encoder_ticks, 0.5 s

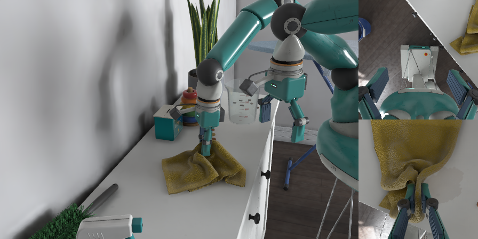R joints 0 40 89 -27 51 27, 564 -232 893, 7 -1 -100, -18 -98 0, 9. L joints -28 39 71 -18 80 33, 519 29 1060, 0 0 -100, 0 -100 0, 96. Torso joints 527. Camera 1014 593 1438, -37 -82 -43, -90 43 -3
2051,2500,3056,1737,2624,2355,9,1730,2493,2852,1845,2964,2419,96,527

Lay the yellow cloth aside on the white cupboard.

1967,2561,2831,1767,2740,2305,6,1730,2493,2852,1845,2963,2419,96,527
